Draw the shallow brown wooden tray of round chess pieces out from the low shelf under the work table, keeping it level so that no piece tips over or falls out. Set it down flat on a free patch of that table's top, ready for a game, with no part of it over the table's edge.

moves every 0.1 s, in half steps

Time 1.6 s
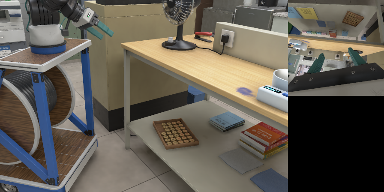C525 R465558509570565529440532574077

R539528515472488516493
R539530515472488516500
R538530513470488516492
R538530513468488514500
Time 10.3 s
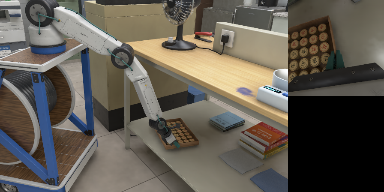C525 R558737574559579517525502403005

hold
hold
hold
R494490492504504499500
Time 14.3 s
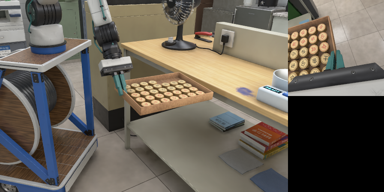C525 R483598457529580447411501454005

R568426529501498494500
R585442539499496496500
R593452546501494494500
R597466551501494494500
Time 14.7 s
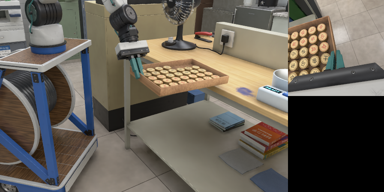C525 R500583466529580448412501452005

R600474551501494494500
R600482551501494494500
R597486551502494492500
R597492551
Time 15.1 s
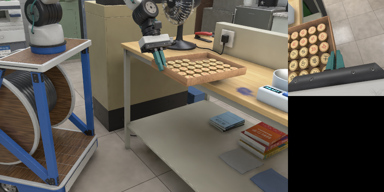C525 R522580477531580449414501449005

R597494551501496494500
R597498551501496494500
R597502551
R597508551503496493500
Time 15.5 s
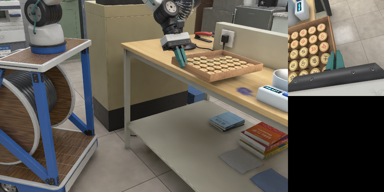C525 R540581487532580449415501448005

R592510551
R583512545
R573518540
R557522531
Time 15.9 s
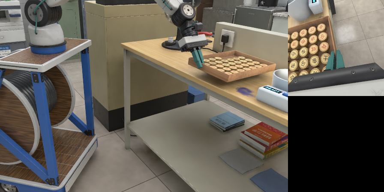C525 R562585499532580450415501447005

R543524524
R528522517
R519522511
R512520507
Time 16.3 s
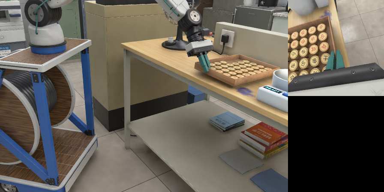C525 R568591503533580450415501447005

R508516504
R505510504
R501508502499500496500
hold
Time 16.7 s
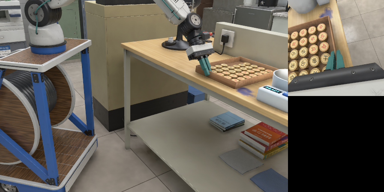C525 R570594504534579449416502447005

R499502503
hold
hold
R500502500500500500510
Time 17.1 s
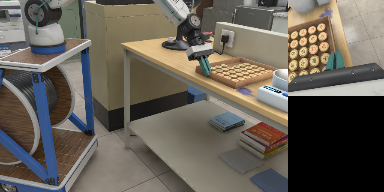C525 R570595504534579449416502447005

R500502500500500500508
hold
hold
hold
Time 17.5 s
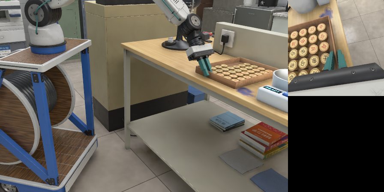C525 R570595504534578448416501446013

hold
R498498501
R496488505
R494472509
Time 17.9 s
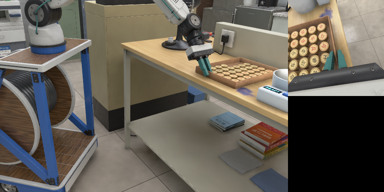C525 R570594504534579449416502447013

R489460512
R484454516500500500531
R479444519
R472434519500500500540
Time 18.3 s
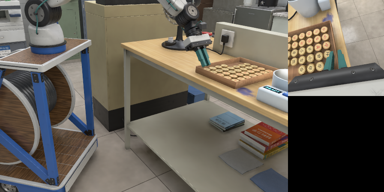C525 R566583508535578449416502446013

R463426517500500500540
R461426514500500500540
R463432510500500500540
R468444510501500502536
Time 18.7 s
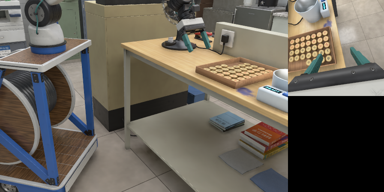C525 R559569511535578448416502446089

R476458507
R485474503500502500500
R493488500
hold
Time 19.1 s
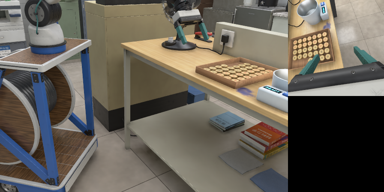C525 R554561512535578449415502447110

hold
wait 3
R502500499
hold
hold
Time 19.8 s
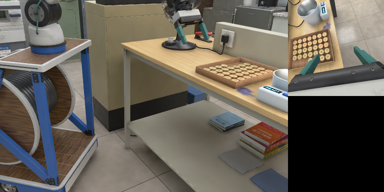C525 R555561512534578448415502447110

hold
hold
hold
hold
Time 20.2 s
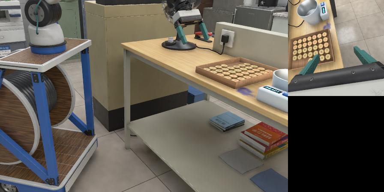C525 R555561512534578448415502447110

hold
hold
hold
hold
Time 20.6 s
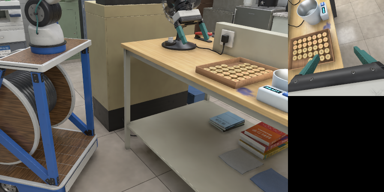C525 R555561512534578448415502447110

done
